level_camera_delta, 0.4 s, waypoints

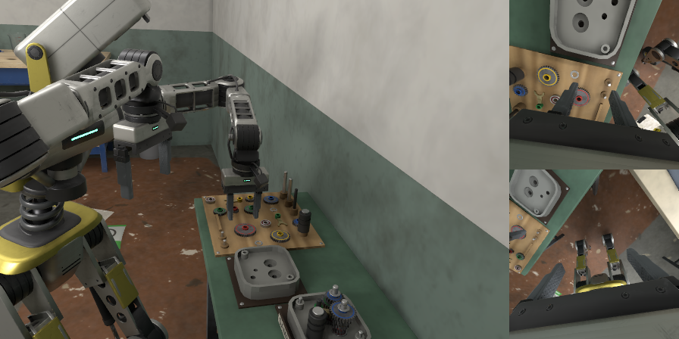R -187 333 689, 0 100 0, -37 0 -93, 110. L -2 517 893, 0 100 0, -97 0 -23, 55. Base. Camera 621, 2 40 92, 100 -5 0

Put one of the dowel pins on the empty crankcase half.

R499500500500500500500 L457557501500501500460
